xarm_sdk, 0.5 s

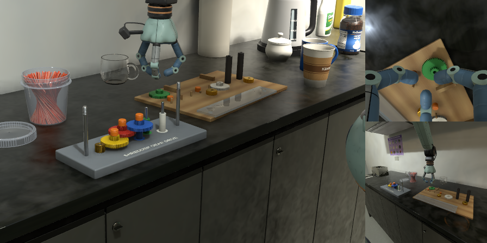R 545 168 67, 0 1 -100, 65 -76 -1, 27, tips 0 -21 132, 18 11 132, -19 11 132. Base. Camera -505 1048 447, 69 -64 -34, -67 -74 3
arm.set_servo_cartesian([544.8, 167.7, 66.5, -179.6, -0.2, 40.5])
arm.set_gripper_position(159)
arm.move_thumb(0.0, -21.2, 132.2)
arm.move_index(18.5, 10.6, 132.2)
arm.move_middle(-18.7, 10.6, 132.0)
base.move(0.0, 0.0, 0.0)

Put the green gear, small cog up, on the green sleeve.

arm.set_servo_cartesian([558.9, 153.4, 47.1, -179.9, -0.4, 40.4])
arm.set_gripper_position(161)
arm.move_thumb(0.0, -21.1, 132.2)
arm.move_index(18.8, 10.2, 132.1)
arm.move_middle(-18.7, 10.3, 132.2)
base.move(0.0, 0.1, 0.0)
